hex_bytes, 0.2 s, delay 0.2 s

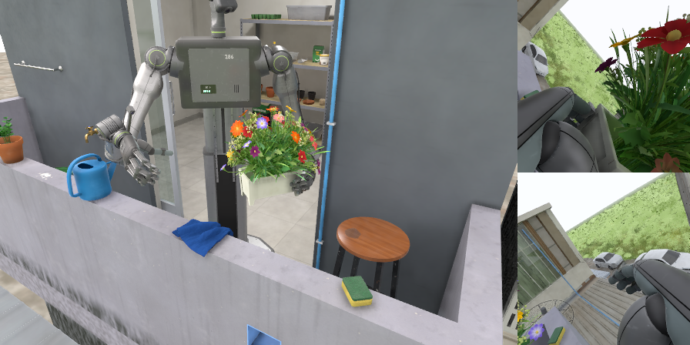R -296 457 1011, 90 44 -2, -1 -3 -100, 114, tips 18 -28 137, 25 139 139, 5 139 140, -15 140 135, -34 137 112. L 101 563 1134, -81 8 -58, -58 2 82, 93, tips 17 6 148, 24 -113 151, 5 -96 150, -15 -99 145, -33 -107 130. Camera 1665, 0 44 90, 100 0 0

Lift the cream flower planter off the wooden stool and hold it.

80B7D983E7FC91982F0008008008008008008008008008008008008008008008009447FA9957377FE80651A8008008008008008008008008007FF8127F4800800800
